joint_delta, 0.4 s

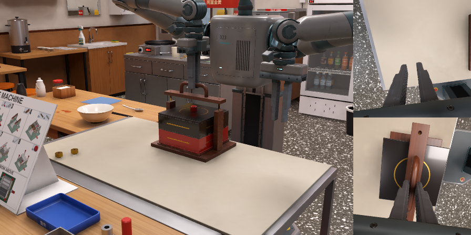R joints 116 12 -99 109 -67 79 3, 474 42 242, 0 0 -100, -100 0 0, 13. L joints 123 66 -119 124 -79 84 53, 475 372 183, 0 0 -100, 0 -100 0, 19. Torso joints 681. Base. Camera 1533 827 517, -74 -61 -29, -63 78 -1

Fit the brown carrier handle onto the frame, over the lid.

R495500496506489492506487 B500500500
